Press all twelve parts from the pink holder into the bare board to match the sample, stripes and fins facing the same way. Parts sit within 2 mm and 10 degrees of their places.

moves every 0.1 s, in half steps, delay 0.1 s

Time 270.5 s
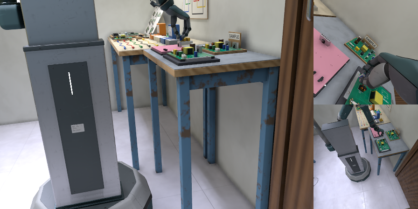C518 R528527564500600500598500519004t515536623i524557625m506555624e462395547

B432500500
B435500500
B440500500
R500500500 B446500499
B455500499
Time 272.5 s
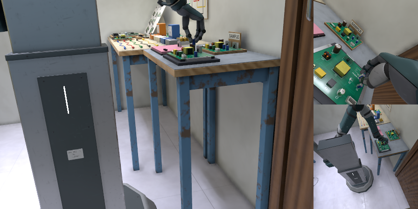C518 R534528530501600502596498527004t514537624i524557625m506555625e472396507

R498536510
R500536502
R500528502
R500518500
R500512500
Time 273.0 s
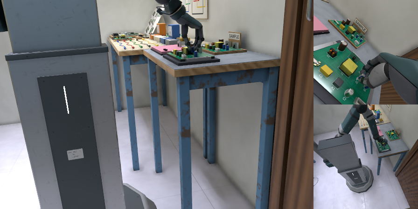C518 R534536531501600502596498528004t514537624i524557625m506555625e478401510

hold
hold
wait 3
R498500498500500502500
R499502496497500505500
hold
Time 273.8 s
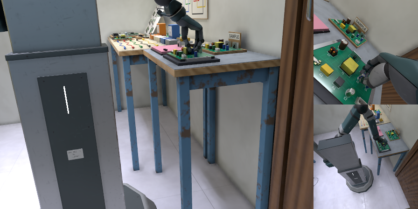C518 R534537531501600502596499528004t514537624i524557625m506555625e478402510

hold
R500502500t501508497
R500506500
R500510500
R500512500
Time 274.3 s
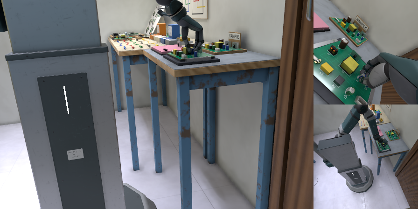C518 R534538531499600501596501528004t515537623i524557625m506555625e479402510

R498510500
hold
hold
R500506500
hold
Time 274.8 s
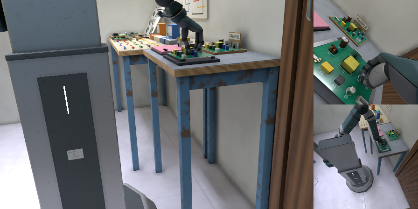C518 R534538531499600501596500528004t515537623i524557625m506555625e479403510

hold
R498508500t501510497i499494498m500496498
Rt502514495i498491497m500493497
R500510500t502515495
R500510500m499493497
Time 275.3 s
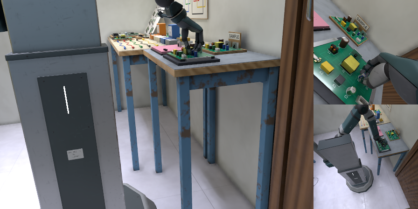C518 R534539531499600501596500528003t515537623i524556625m507554625e480403510

Rt501515495
hold
R498508500
hold
hold
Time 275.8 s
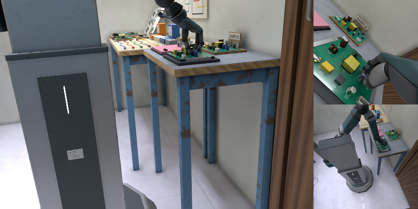C518 R534539531499600501596500528003t515537623i523556625m506553624e480403510

R498512500
R498514500
R498512500
R500508500
hold
R500510500
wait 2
R500508500
R500504500i498491497m500496499
hold
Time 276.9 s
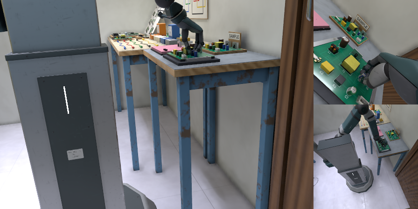C518 R534539531499600501596500528002t514537623i523556625m506553624e480403510

R500504500
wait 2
R500502500t501508498i499495498m500498499
R500500500t500500499i500499500m500499500
R500500500t500498500i500502500m500502500
R500498500t500496500i500504500m500504500
R500490500
R500480500i500503500m500503500
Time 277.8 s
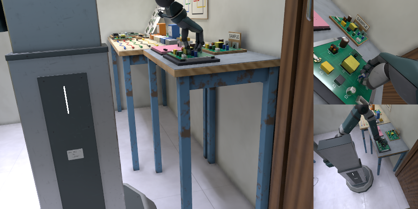C518 R534538531499600501596501528011t514533624i523560625m506557625e479403510

R500470500t501500500m500504500
R500462500t501500500m500505500
R500464500t500499500
R498472500
R500484500t500499501i500501500
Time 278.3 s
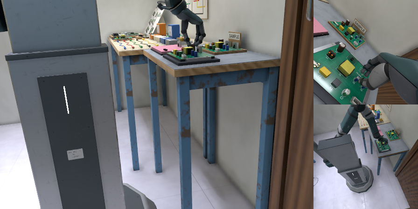C518 R534530531499600501596501528014t515532624i524562625m506562625e473397508

Rt500499501
hold
hold
hold
B506500500
B517500501
